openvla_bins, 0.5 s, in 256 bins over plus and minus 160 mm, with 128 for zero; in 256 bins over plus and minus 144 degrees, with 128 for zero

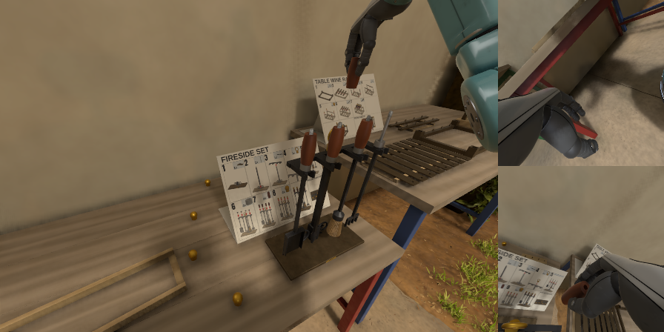R 249 -228 476, 1 85 53, 1 -53 85, 20, tips 15 28 124, 21 65 125, 4 62 125. L -388 748 143, 0 86 51, 27 49 -83, 49, tips 15 -15 124, 21 -79 126, 4 -79 125. Base. Head -15 31. Camera 1198, 0 -86 -51

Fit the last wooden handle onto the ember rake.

128 128 128 128 128 128 15 128 128 128 128 128 128 128 128 128 128 128 128 128 128 128 131 128 128 128 128 128 128 128 128 128 94 105 125 128 128
